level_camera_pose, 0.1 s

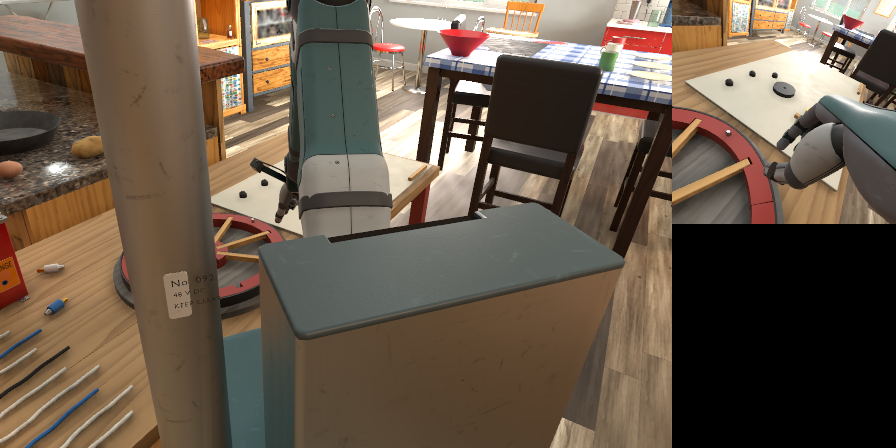R -94 522 965, -38 91 15, 32 -2 95, 11, tips 15 28 124, 15 66 125, 6 44 74. Base. Camera 617, 2 49 87, 100 -5 0
R477631491462591515532498595011t500500500i500500500m500500500 B500500500

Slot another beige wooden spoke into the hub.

R487631504463591518541498591011
